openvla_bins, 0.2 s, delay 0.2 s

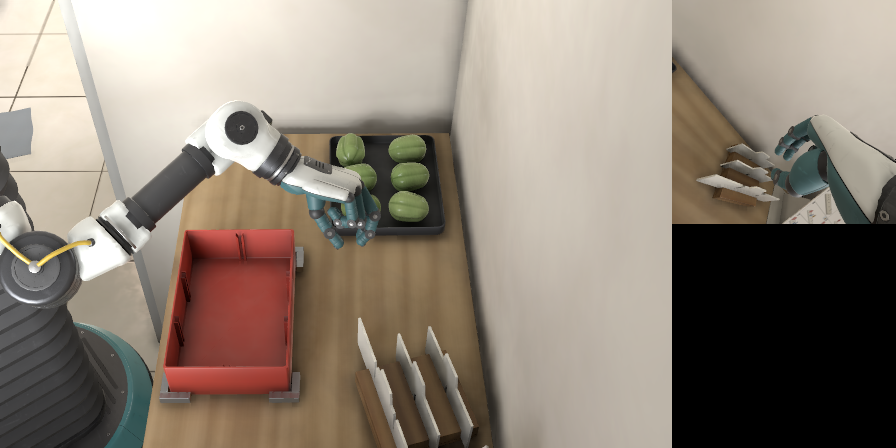R 18 18 1170, 25 88 41, 97 -23 -10, 18, tips 15 31 125, 23 63 125, 6 64 125, -10 40 66, -21 39 60. Base. Camera 1140, 0 -67 -74

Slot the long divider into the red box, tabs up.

136 157 130 102 118 127 47 128 128 128 128 128 128 128 128 128 128 128 128 128 128 128 128 128 128
